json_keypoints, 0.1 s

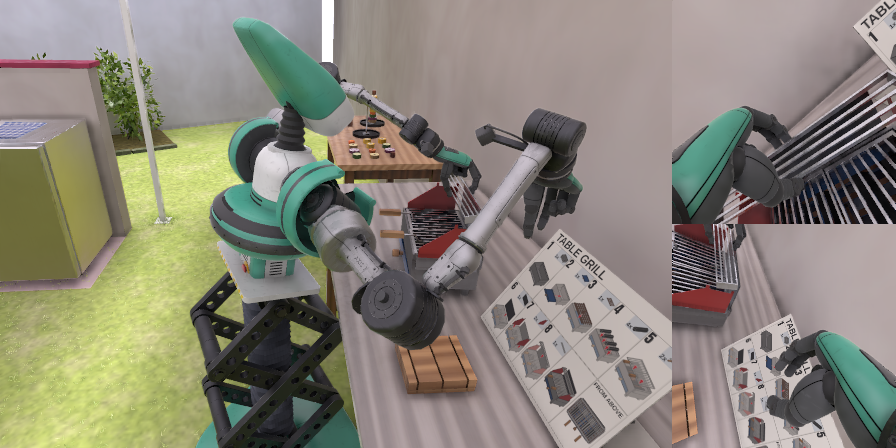R 345 -458 365, 0 0 -100, 91 42 0, 32, tips 15 23 124, 24 71 126, 6 71 125, -10 41 66, -21 40 60. L 529 -78 260, 22 -9 -97, -84 48 -24, 43, tips 16 -16 125, 24 -74 125, 7 -74 125, -11 -43 56, -22 -42 51. Base. Camera -282 -909 709, 40 79 -45, 90 -44 2
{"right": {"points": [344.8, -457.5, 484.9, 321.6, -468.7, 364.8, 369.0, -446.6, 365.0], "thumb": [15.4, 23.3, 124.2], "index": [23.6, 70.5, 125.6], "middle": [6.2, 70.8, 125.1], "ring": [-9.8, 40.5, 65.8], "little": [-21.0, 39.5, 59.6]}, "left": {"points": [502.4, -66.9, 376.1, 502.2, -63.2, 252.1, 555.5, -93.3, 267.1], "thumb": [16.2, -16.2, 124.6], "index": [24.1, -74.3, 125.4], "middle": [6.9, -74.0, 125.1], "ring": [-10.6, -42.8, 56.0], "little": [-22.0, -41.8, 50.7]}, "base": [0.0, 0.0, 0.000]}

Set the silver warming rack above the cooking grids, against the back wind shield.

{"right": {"points": [344.3, -457.2, 485.2, 321.2, -468.4, 365.1, 368.6, -446.3, 365.3], "thumb": [15.3, 23.4, 124.2], "middle": [6.3, 70.2, 125.4], "ring": [-9.8, 40.5, 65.3], "little": [-20.8, 39.6, 59.8]}, "left": {"points": [501.4, -66.4, 374.7, 507.5, -66.3, 252.5, 547.9, -89.7, 264.0], "thumb": [19.0, -57.1, 110.6], "index": [21.9, -54.5, 120.5], "middle": [5.8, -53.6, 117.9], "ring": [-10.8, -43.1, 55.9], "little": [-21.6, -41.8, 50.6]}}
